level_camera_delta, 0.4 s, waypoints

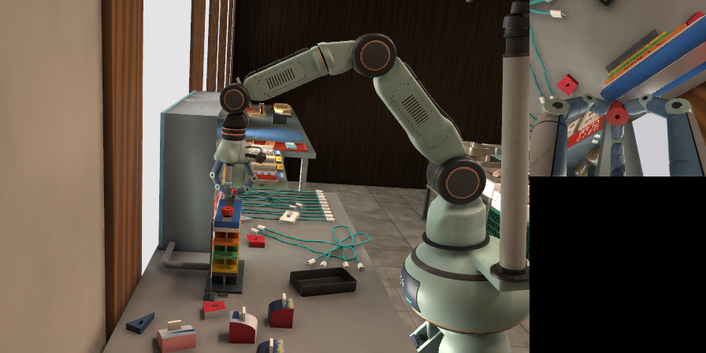R -63 380 1271, 0 100 -1, -91 0 -41, 24, tips 0 -20 131, 17 9 131, -17 10 131. Base. Camera 577, 2 25 97, 100 -7 0

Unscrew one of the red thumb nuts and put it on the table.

R501499500500391501485t500507496i489493492m513493491 B500500500
